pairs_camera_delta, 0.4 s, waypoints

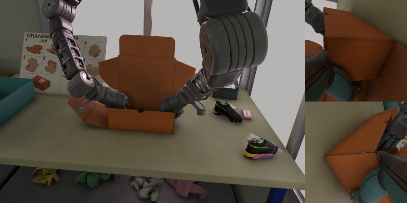R 81 61 961, 15 48 86, -99 7 14, 5, tips 14 36 123, 21 56 124, 4 56 123, -12 59 121. L -143 31 998, 1 32 95, -99 -11 5, 0, tips 17 -44 120, 20 -58 124, 4 -55 123, -12 -57 122. Base. Camera 495, 4 -90 -43

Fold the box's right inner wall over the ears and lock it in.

R: position x=+1 y=+13 z=+7 rotation rx=+2.0 ry=-1.0 rz=+0.9 grip=+1 thumb thumb_x=+0 thumb_y=-2 thumb_z=+0 index index_x=+0 index_y=+1 index_z=+0 middle middle_x=+0 middle_y=+1 middle_z=+0 ring ring_x=+0 ring_y=+1 ring_z=+0 | L: position x=-2 y=+2 z=+4 rotation rx=+1.9 ry=+0.3 rz=+0.1 thumb thumb_x=+1 thumb_y=-13 thumb_z=-5 index index_x=+0 index_y=+12 index_z=-4 middle middle_x=+0 middle_y=+2 middle_z=-1 ring ring_x=+0 ring_y=+0 ring_z=+0 | base forward=+0 left=+0 turn_left=+0.0
